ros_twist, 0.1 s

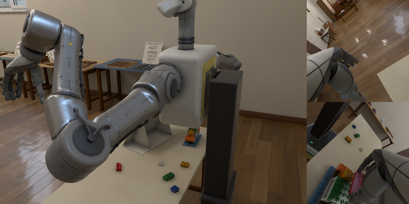R 180 -642 146, 25 -1 -97, 12 99 2, 39, tips 12 11 134, 16 85 135, 7 48 68, -11 46 60. L 402 448 667, 0 0 -100, -100 0 0, 104, tips 9 10 133, 25 -112 135, 6 -113 135, -11 -113 131. Base. Camera -241 974 917, 38 -86 -34, -92 -40 -2

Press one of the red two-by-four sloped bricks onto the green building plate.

right_twist: {linear: {x: -0.056, y: -0.042, z: -0.045}, angular: {x: -0.01, y: 0.01, z: 0.19}}
right_gripper: {position: 0.024}
right_thumb: {thumb_x: 0.000, thumb_y: 0.000, thumb_z: 0.000}
right_index: {index_x: 0.000, index_y: 0.000, index_z: 0.000}
right_middle: {middle_x: 0.000, middle_y: 0.000, middle_z: 0.000}
right_ring: {ring_x: 0.000, ring_y: 0.000, ring_z: 0.000}
left_twist: {linear: {x: 0.000, y: 0.000, z: 0.000}, angular: {x: 0.00, y: 0.00, z: 0.00}}
left_gripper: {position: 0.104}
left_thumb: {thumb_x: 0.000, thumb_y: 0.000, thumb_z: 0.000}
left_index: {index_x: 0.000, index_y: 0.000, index_z: 0.000}
left_middle: {middle_x: 0.000, middle_y: 0.000, middle_z: 0.000}
left_ring: {ring_x: 0.000, ring_y: 0.000, ring_z: 0.000}
cmd_vel: {linear: {x: 0.000, y: 0.000}, angular: {z: 0.00}}
